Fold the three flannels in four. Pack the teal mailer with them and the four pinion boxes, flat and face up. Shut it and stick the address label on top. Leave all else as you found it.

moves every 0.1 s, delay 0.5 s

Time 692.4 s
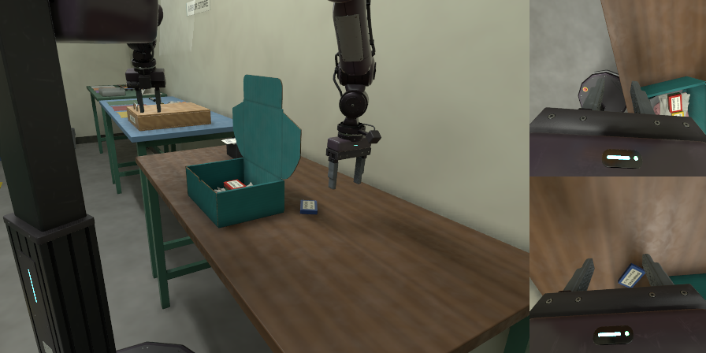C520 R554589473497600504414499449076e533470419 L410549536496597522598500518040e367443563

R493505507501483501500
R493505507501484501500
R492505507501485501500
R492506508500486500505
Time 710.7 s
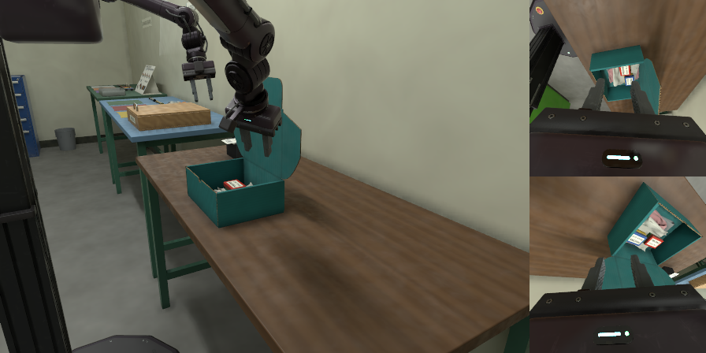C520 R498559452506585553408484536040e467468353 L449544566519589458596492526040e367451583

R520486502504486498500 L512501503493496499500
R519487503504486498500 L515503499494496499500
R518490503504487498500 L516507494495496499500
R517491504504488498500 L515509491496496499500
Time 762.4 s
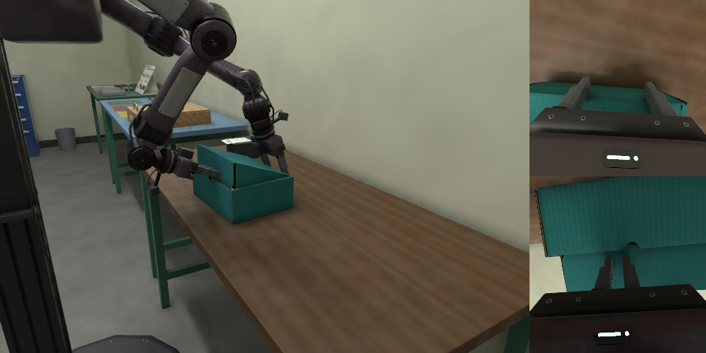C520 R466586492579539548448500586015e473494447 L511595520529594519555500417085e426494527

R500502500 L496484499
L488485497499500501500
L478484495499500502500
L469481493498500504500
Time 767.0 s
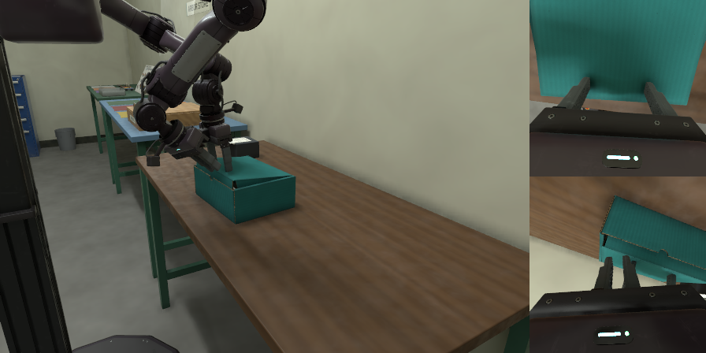C520 R470577474562571533429534562015e490480423 L469585501512599508555500417085e416491549

R504492488493497501503 L497504499
R503493490494498501500
R503495493495498501500 L498502500
R500497496
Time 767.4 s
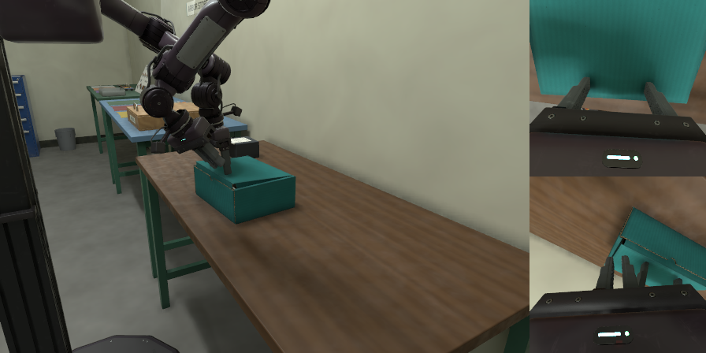C520 R473572466558577526423540550012e493476412 L468587500512599508555500417085e416492549

R499498499499500500503
R498499500500500499497
hold
R498499501
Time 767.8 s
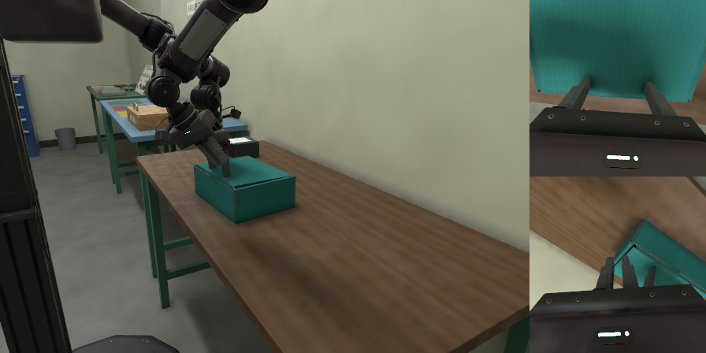C520 R475569461555581520420543542012e493475405 L468588500512599508555500417085e416493549

hold
hold
hold
hold
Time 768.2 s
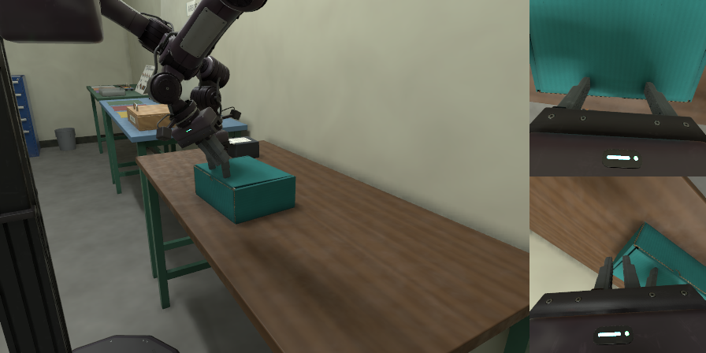C520 R476568459554582519420544540015e493474404 L467589500511599508555500417085e415493549

R497499502500500500503 L499500501
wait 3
R499499501500500500497
hold
R498499500 L499500500
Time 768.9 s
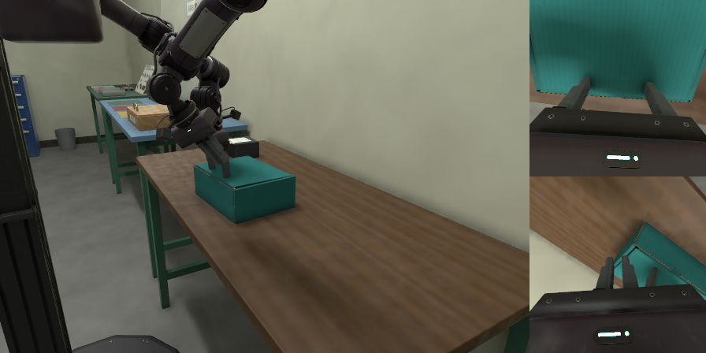C520 R476568460554582519420544540012e493475404 L467589500511599508555500417085e415493549

hold
hold
L499501500
L499503500
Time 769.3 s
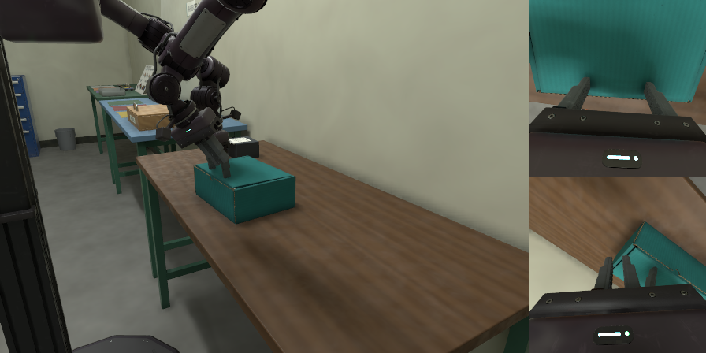C520 R476568460554582519420544540015e493475404 L467589500511599508555500417085e415493549

L499503500
R498499501500500500503 L499502500
L499502500
L499502500
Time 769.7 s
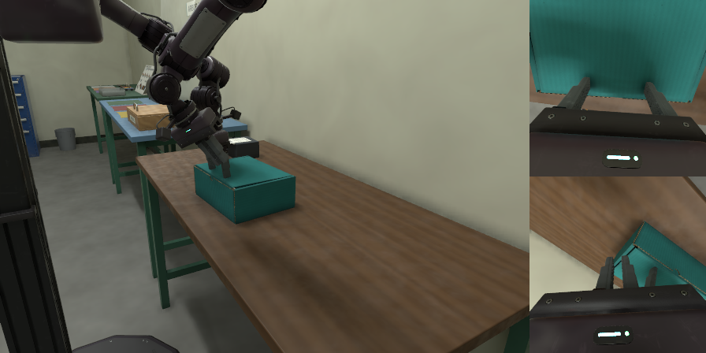C520 R476568460554582519420544540012e493475404 L467589500511599508555500417085e415493549

L499502500
R499499500500500500497
hold
hold
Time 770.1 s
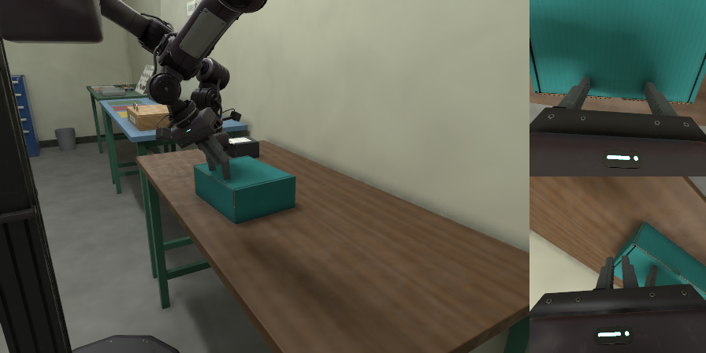C520 R475568460554582519420544540012e493475404 L467590500511599508555500417085e415494548

hold
hold
hold
L499497500
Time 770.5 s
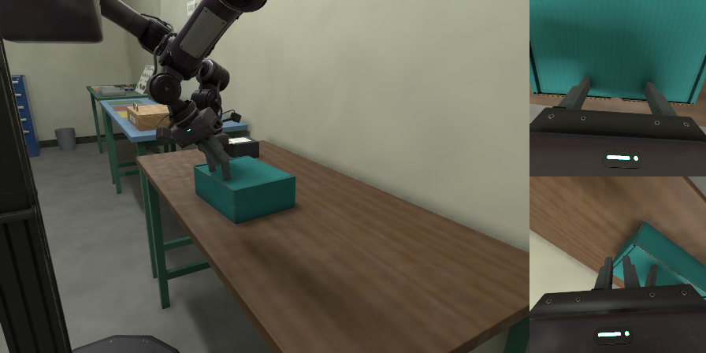C520 R476568460554582519420544540015e493475404 L468591500511599508555500417085e415494548

L499495501
R498499501500500500503 L498493501
L498491501
L498490502
R498499500 L498488503500500500497
R498499500500500500503 L496485509
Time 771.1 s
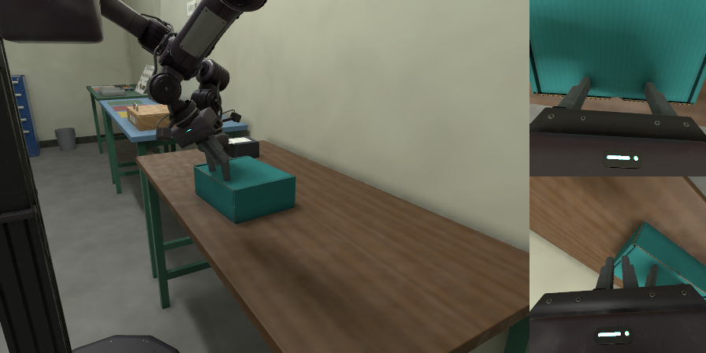C520 R476568460554582519420544540012e493474404 L468591500511599508555500417085e415494548

R498499500500500499497 L493482516
L490478525
L489476530
L490479528500500500497
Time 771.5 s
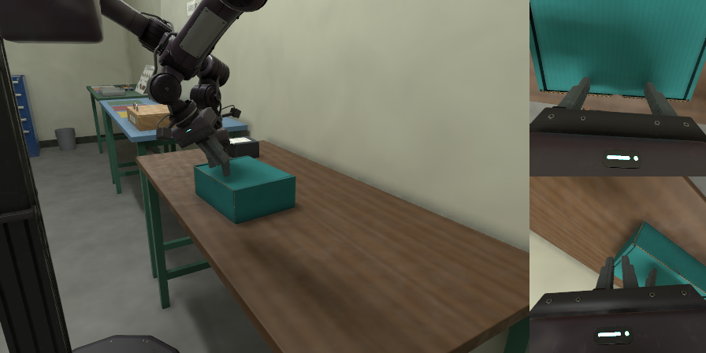C520 R476568460554582519419543540013e493474404 L467587500512599508555500417085e415492550

L492484523
L496491513500500500497
L498497503
L499499499500500500497
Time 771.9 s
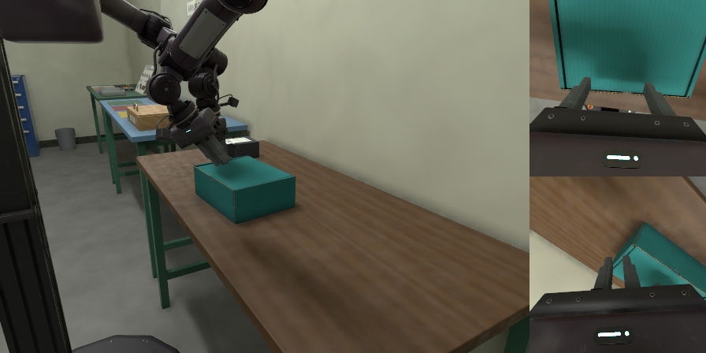C520 R476568460554582519420544540016e493475404 L465579507512599508555500417082e412488557

hold
R499499500500501500503 L499500500500500500497
hold
hold
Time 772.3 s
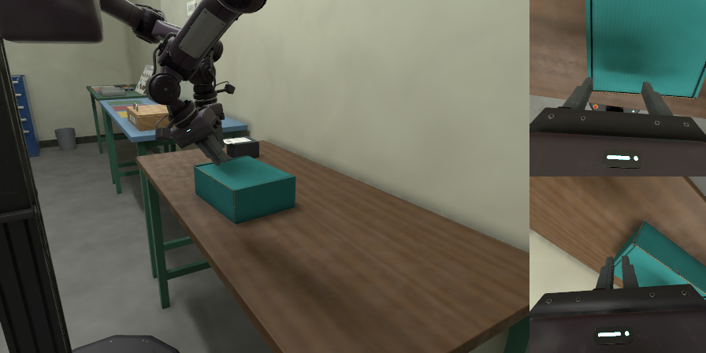C520 R475568460554582519420544540012e493475404 L462572517512599508555500417076e406484564

R498499500
R498499500500499500497
Re501494505
R498499500500500500500
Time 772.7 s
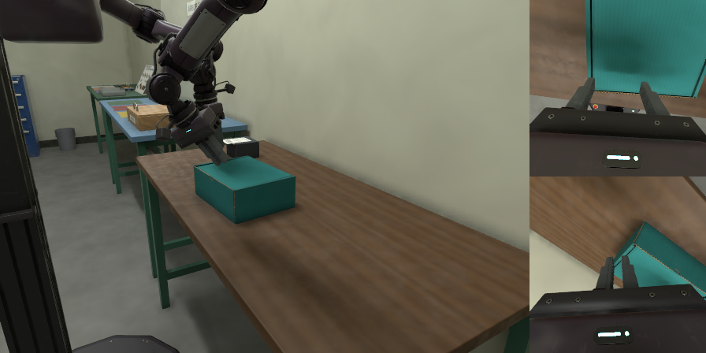C520 R476568460554582519420544541012e492476404 L462572517512599507555500417070e406484564

hold
hold
R501498501499498501500 L497498505500498498497
R503497501499496502500 L496498512499496495500
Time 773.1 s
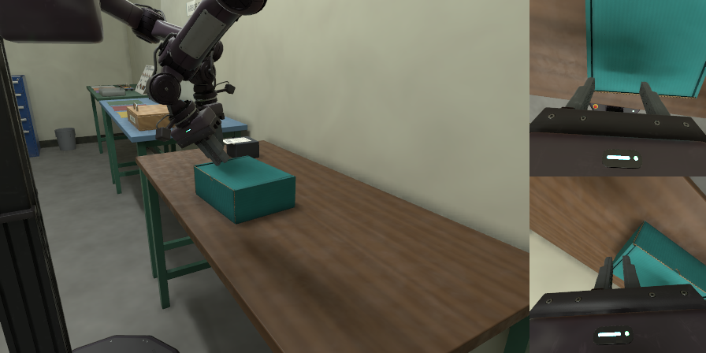C520 R476568460554582519420544541015e493475404 L462572517512599507555500417070e406484564

R504496501499494503500 L494497516497494492500
R506495502499492504500 L493497519497493491500
R507494503499491505503e502466487 L493496523497492490497
R508494503499490505504e499476477 L493496525496492489500
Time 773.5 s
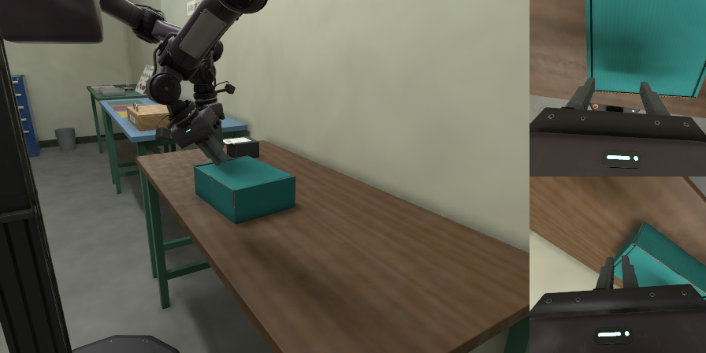C520 R475568460554582519420544541012e493475405 L462572517512599507555500417070e406484564

R509494502500489506500e497481470 L493495526496491487497
R509493503500489506500e495487469 L492495528496490487500e453489514
R509493503499489506500e492494470 L491495530496490486497
R510493504499488505503e494497474 L492494531496490485500
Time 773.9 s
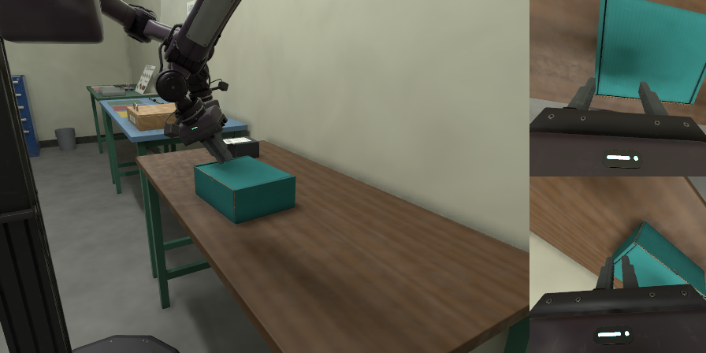C520 R478567460549584522415541532012e495462405 L461571524521598506562491422067e395483571

R510494504499488505500e493499478 L491495532495490486497
R511494504499489505500e493502481 L491495533495489486500
R510495504499490505500e495503487 L491496533496489485497
R509495504499491505503e497503492 L492495532496490485500
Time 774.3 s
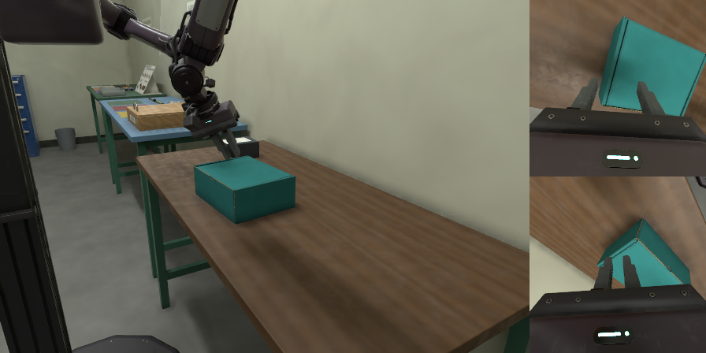C520 R482565462537588528407533518016e494453393 L458570536538593504569475432061e375480579

R508494505499491505500e498505494 L492495531496490486497
R508495506499491505500e499505498 L492496531496490487500
R509495507499491505500e501505501 L493497531496490487497
R509494509500491505500e501504504 L494498531497490487500
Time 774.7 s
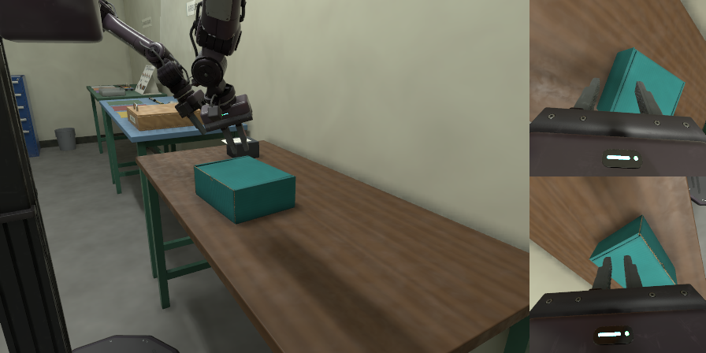C520 R487562464524591532403526500019e490453382 L454568551556583505572455446055e356474580

R509495509499491504500e504501509 L493501532496490487497
R509495509499491504504 L493501534496490486500
R509495510499491505500 L493501535496489485497
R509495510499491505505 L492503536496489485500
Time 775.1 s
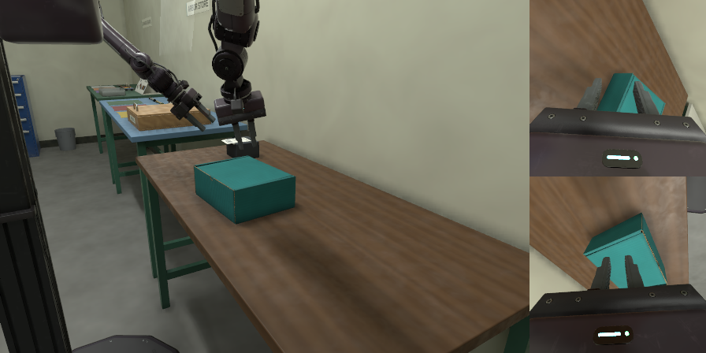C520 R491560466512593534403518486022e489455379 L451566565571570510568438461049e345470579

R509495509500491504500 L493504536496489486500
R508495508500492503503 L494504536496489486497
R507496507499493503500 L493504535496490486500
R506496506499494503500 L492504533496490487500
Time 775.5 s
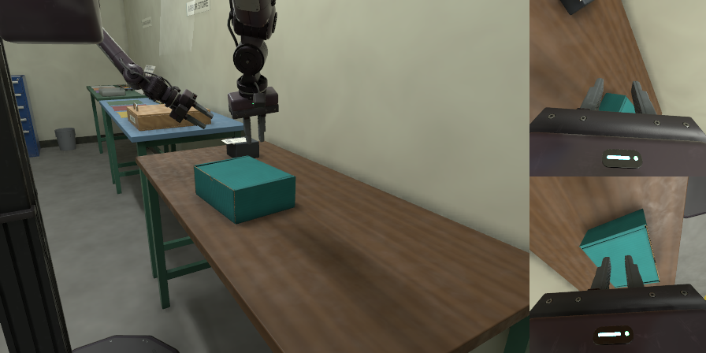C520 R496558471501594534405511472022e490455382 L449566580581555518558423475043e342471578

R505497505500495503500 L493504532496490487500
R503497503500496502500 L494504530497491488497
R501498501 L494504527497492490500
R500499499 L495503523497492491500
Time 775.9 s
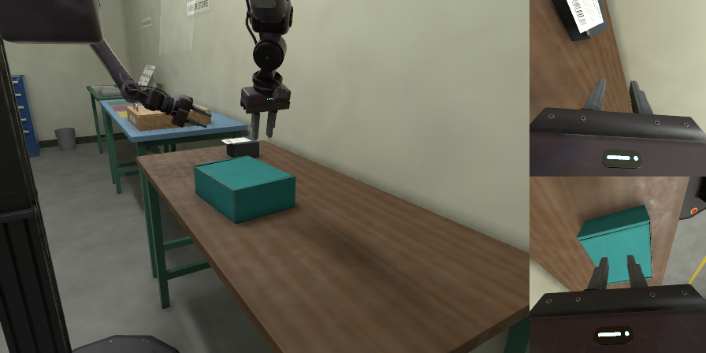C520 R500556475490594532409504459029e492454388 L446568597588538529543410490037e345478577

L495502519498493492500
L496501515499495494500
L497500508e509507497
L499499501500499499497
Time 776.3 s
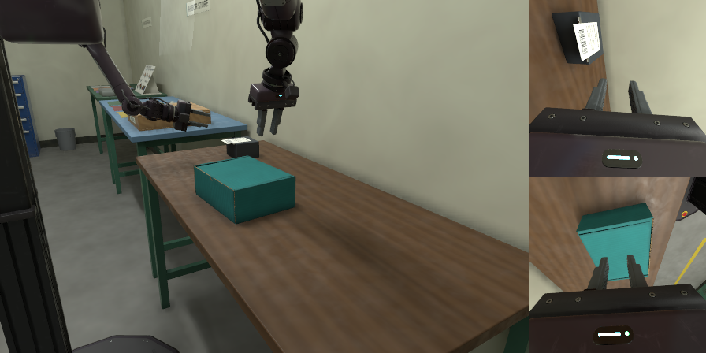C520 R502554478484594530412500452029e494453393 L444570612589523539525403501034e349488574

hold
hold
hold
hold
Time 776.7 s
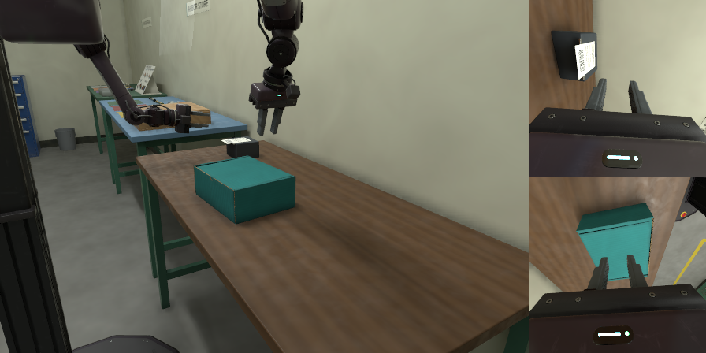C520 R502554478483594530412500452029e494453393 L442572621587514547513401506034e352496570

hold
hold
hold
R501500497 L500498498
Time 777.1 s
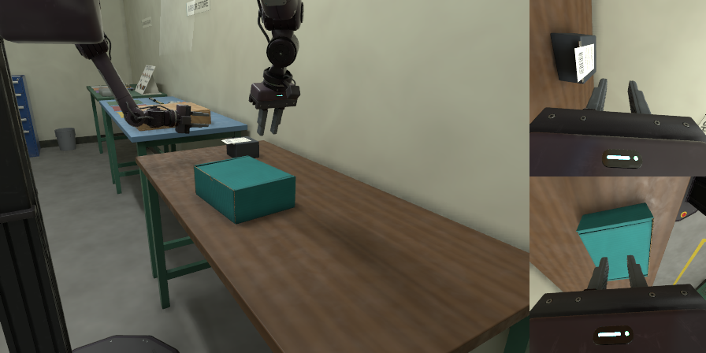C520 R502554478483594530412500452029e494453394 L442572622587514548512401507031e353496570

R501500496 L501498497
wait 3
R500500499 L499500499
R500504499e501504504 L499504499e502506500
R499512499e501511504 L500511499e501513500
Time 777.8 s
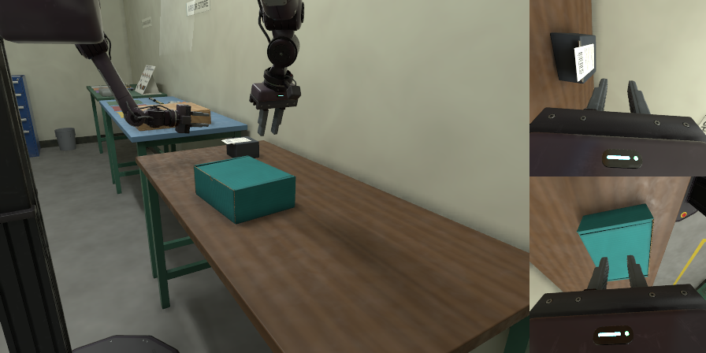C520 R503554478484594530412500452029e494453393 L442572622587514548512401507031e353496570

R499519499e501519503 L500518499e501520500
R500523499e501524503 L500523499e503525498
R500526499e501525504 L500525499e504527497
R499524499e501523503 L499523499e503525498
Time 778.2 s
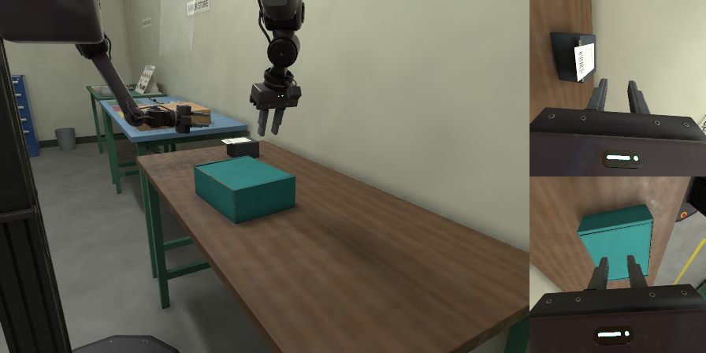C520 R503555478484594530412500452029e494453393 L442572621587514548512401507031e353496570

R499521498e500522502 L499521498e501522500
R499519498e500522502 L499520499e501521500
R499521498e501523503 L499520499e502522499
R500519499e501521503 L499518499e501520500
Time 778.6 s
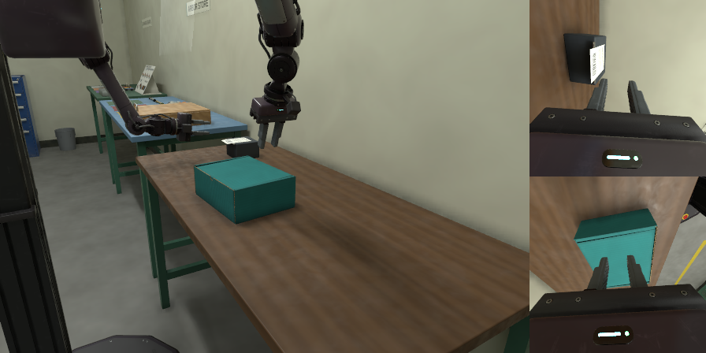C520 R503564478483594530412500452029e494460394 L442582621587514548512401507031e354504569

R500514499e500518502 L500513499e498515503
R499506499e500511501 L500505499e498508503
hold
hold
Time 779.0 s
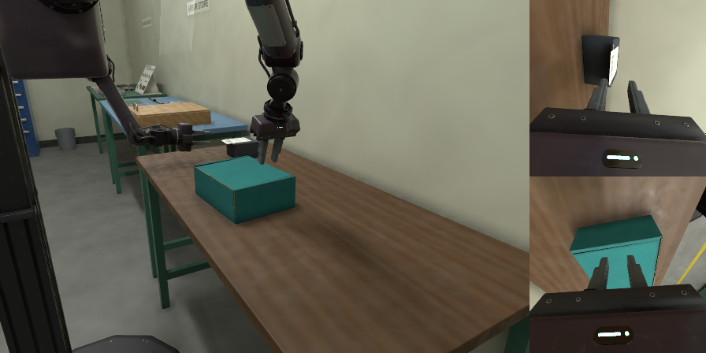C520 R503574477483594530412500452029e494470394 L442592621587514548512401507031e354515569

hold
hold
R500500499 L505500502
L511500505501501499497
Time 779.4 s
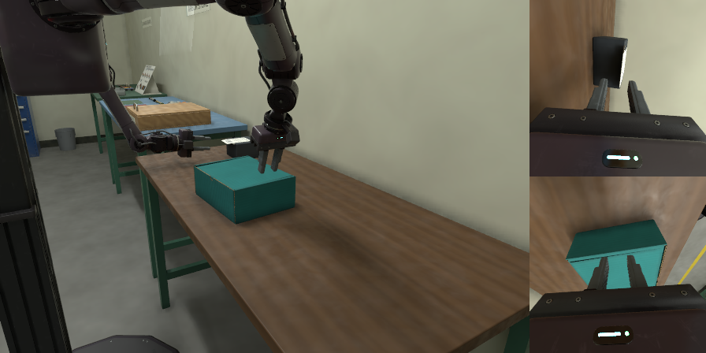C520 R503579478483594530412500452029e494478393 L442597622587514548512401507031e353521570

L516500508501502498500
L518500510501502497500
L517500509501501498497
L515500508501501499496
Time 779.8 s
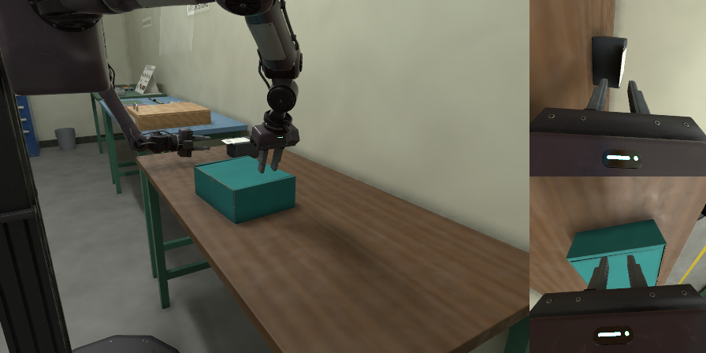C520 R503579478484594530412500452029e494478393 L442597622587514548512401507031e353521570

L512499507
L511498505
L510498504
L509499503500500500496
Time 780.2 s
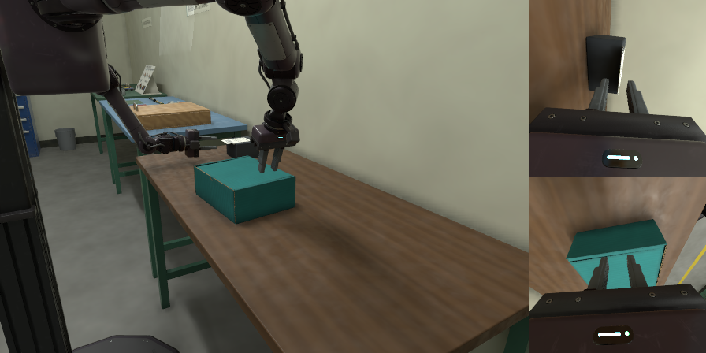C520 R503580478484594530412500452029e494478393 L450597626588510545509401505026e359526567

L508499503
L507499503
L505499501
L503498501
